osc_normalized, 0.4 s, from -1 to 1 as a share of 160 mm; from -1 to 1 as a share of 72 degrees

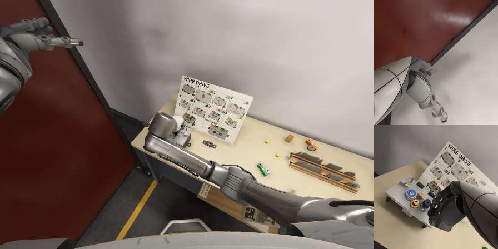R 566 34 162, 0 -1 -100, 91 -42 0, 18, tips 15 30 134, 27 65 135, 7 64 135, -11 47 60. L 552 291 635, 83 -55 -10, -56 -82 -7, 104, tips 9 10 133, 25 -112 135, 6 -113 135, -11 -113 131. Base. Camera 130 0 781, 62 -3 -78, -5 -100 0

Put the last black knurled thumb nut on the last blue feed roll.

[0.396, 0.275, -0.065, 0.003, 0.002, -0.056, 0.94, 0.000, 0.000, 0.000, 0.000, 0.000, 0.000, 0.000, 0.000, 0.000, 0.000, 0.000, 0.000, 0.002, -0.002, 0.000, 0.000, 0.000, 0.000, -1.00, 0.000, 0.000, 0.000, 0.000, 0.000, 0.000, 0.000, 0.000, 0.000, 0.000, 0.000, 0.000, 0.000, 0.000, 0.000]
